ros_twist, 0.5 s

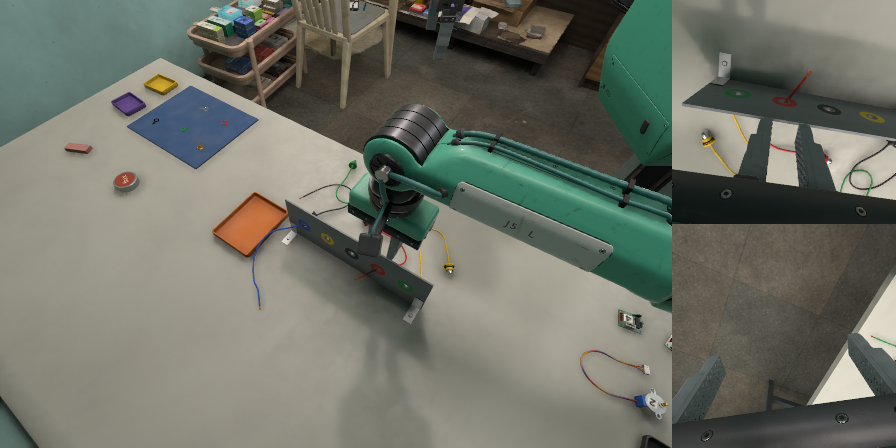R 547 -97 225, 0 0 -100, 0 100 0, 110. L 667 348 126, 1 -1 -100, 84 -55 1, 22. Camera 728 624 589, 3 -56 -82, -100 -3 -1

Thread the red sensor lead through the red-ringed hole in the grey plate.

right_twist: {linear: {x: 0.000, y: 0.000, z: 0.000}, angular: {x: 0.00, y: 0.00, z: 0.00}}
right_gripper: {position: 0.110}
left_twist: {linear: {x: 0.015, y: 0.023, z: -0.001}, angular: {x: 0.00, y: 0.00, z: 0.00}}
left_gripper: {position: 0.022}
